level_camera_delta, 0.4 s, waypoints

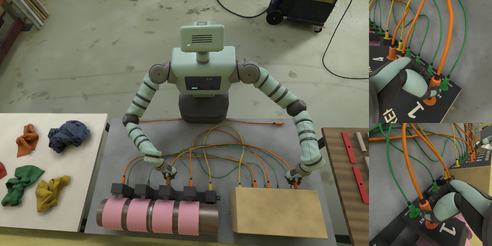R -187 1089 221, -25 87 -43, 97 26 -3, 8, tips 13 23 104, 13 49 105, 6 38 53. L 451 1089 184, 37 80 -47, 89 -45 -6, 7, tips 14 -25 104, 13 -51 105, 6 -38 53. Base. Camera 2059, -8 89 45, 100 9 0

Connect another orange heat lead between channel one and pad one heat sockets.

R500499491500499500492t500515495i502485494m500500500 L501500491499503500493t499486495i503514495m500500500 B500500500
